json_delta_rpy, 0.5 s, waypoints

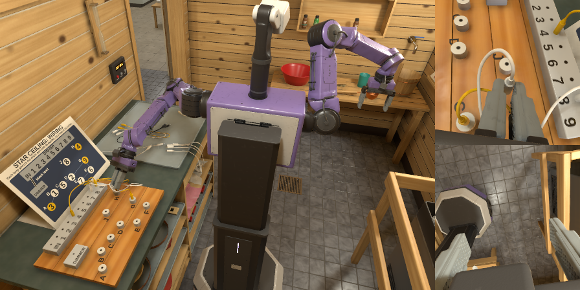R 348 -472 361, 0 0 -100, 0 -100 0, 94. L -159 530 128, -70 18 -70, 26 97 -1, 11. Base. Camera -900 -83 1023, 76 18 -62, 24 -97 1

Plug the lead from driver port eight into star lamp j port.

{"right": {"position": {"x": 0.0, "y": -0.2, "z": -0.2}}, "left": {"position": {"x": -26.6, "y": 5.8, "z": -18.8}, "rotation": {"roll": 1.1, "pitch": 1.1, "yaw": -0.5}, "grip": 0.00}, "base": {"forward": -0.2, "left": 0.0, "turn_left": 0.0}}
